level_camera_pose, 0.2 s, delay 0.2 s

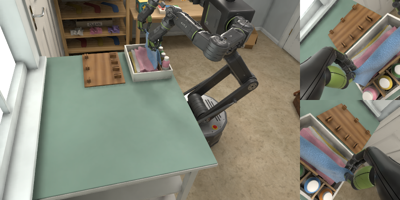R 29 697 1321, 19 98 5, -90 19 -40, 2, tips 17 43 122, 23 60 125, 5 59 125, -10 43 56, -22 42 50. L 88 696 1122, 19 98 4, 98 -20 7, 0, tips 17 -44 122, 23 -59 125, 5 -57 124, -10 -43 56, -22 -42 51. Base. Camera 1682, 5 70 71, 100 -7 0
R507674580519598505410519460002t500500500i500500500m500500500r500500500l500500500 L522674531519598504598480507000t500500500i500500500m500500500r500500500l500500500 B500500500

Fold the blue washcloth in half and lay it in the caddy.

R506678580519598505410520460000t502521490i498488496m500488494 L520677530t502480491i498514494m500511495r499500500
